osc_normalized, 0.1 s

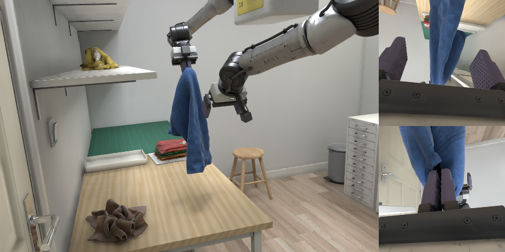R 300 -110 515, 0 50 -86, -100 0 0, 4. L 269 175 412, 0 -71 -71, 100 1 0, 94. Base. Camera 592 1068 576, -23 -95 -22, -97 25 -6

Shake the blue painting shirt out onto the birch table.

[0.000, 0.000, 0.000, 0.000, 0.000, 0.000, 0.86, -0.003, -0.002, -0.002, 0.000, 0.000, 0.000, -1.00, 0.000, 0.000, 0.000]
